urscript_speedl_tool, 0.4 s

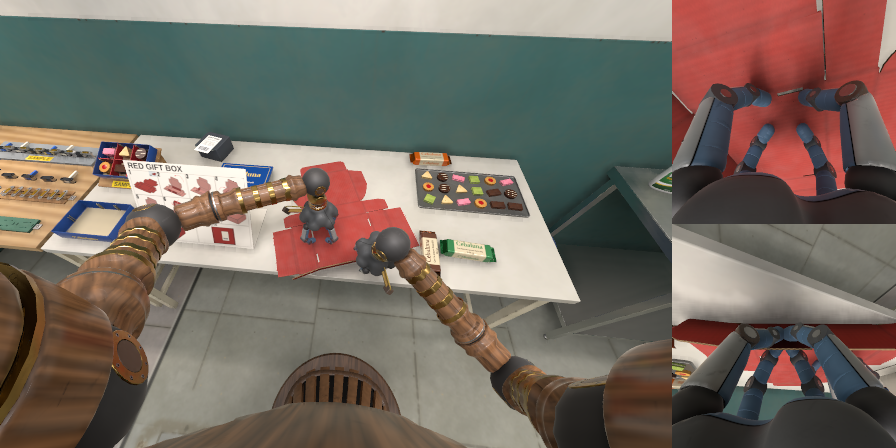R 110 782 401, -9 93 35, -85 -25 47, 4, tips 0 -11 178, 11 0 178, -1 12 179, -12 1 178. L -59 814 522, 0 100 1, -70 -1 72, 59, tips 0 41 177, 38 0 176, -2 -37 176, -41 2 177. Base. Head 5 55. Camera 1683, 0 82 57, 100 0 0

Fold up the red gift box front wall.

speedl(in_tool([-0.002, 0.004, 0.002, 0.00, 0.00, 0.00]), a=5) # right
rq_move(255) # right
set_thumb([0.000, 0.000, 0.000]) # right
set_index([0.000, 0.000, 0.000]) # right
set_middle([0.000, 0.000, 0.000]) # right
set_ring([0.000, 0.000, 0.000]) # right
speedl(in_tool([-0.004, 0.004, -0.049, 0.00, 0.00, 0.00]), a=5) # left
rq_move(167) # left
set_thumb([0.000, 0.000, 0.000]) # left
set_index([0.000, 0.000, 0.000]) # left
set_middle([-0.001, -0.002, 0.000]) # left
set_ring([0.000, 0.000, 0.000]) # left
set_base([0.000, 0.000, 0.000])
set_head([0.00, 0.00])
